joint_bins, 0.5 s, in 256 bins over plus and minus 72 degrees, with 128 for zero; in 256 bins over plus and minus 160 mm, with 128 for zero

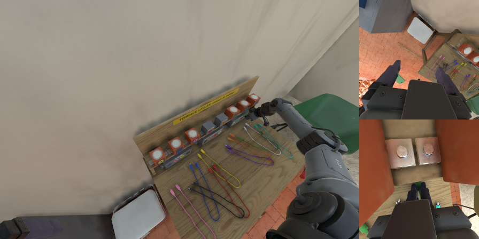R joints 4 70 -3 48 -51 -10 40, 383 -820 54, 36 -24 -90, -4 -97 25, 13. L joints 162 43 -120 129 -77 53 -169, 318 210 477, 0 0 -100, 38 -92 0, 94. Torso joints 453. Base. Camera 219 -44 779, 50 -36 -79, -58 -81 0

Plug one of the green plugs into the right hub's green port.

130 128 127 127 128 128 127 0 128 128 128 128 128 128 128 255 128 128 128 128
